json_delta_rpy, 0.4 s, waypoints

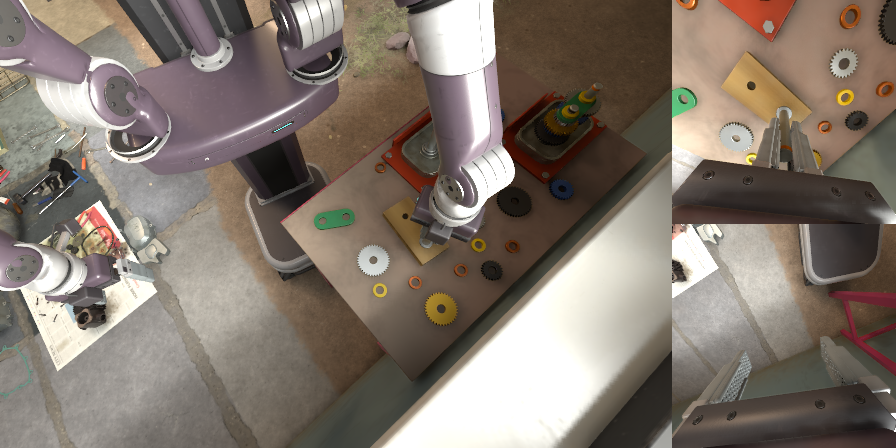R 284 -362 861, 0 0 -100, 0 100 0, 94. L 466 239 902, 1 0 -100, 77 64 0, 15. Base. Camera 567 42 1453, -34 7 -94, 42 91 -8

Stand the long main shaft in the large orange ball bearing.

{"right": {"position": {"x": -0.2, "y": 0.0, "z": 0.0}, "rotation": {"roll": 0.0, "pitch": -0.1, "yaw": 0.0}}, "left": {"position": {"x": -0.7, "y": 0.0, "z": 3.2}, "rotation": {"roll": 0.4, "pitch": 0.2, "yaw": 0.0}, "grip": 0.00}, "base": {"forward": -0.2, "left": -0.1, "turn_left": 0.0}}
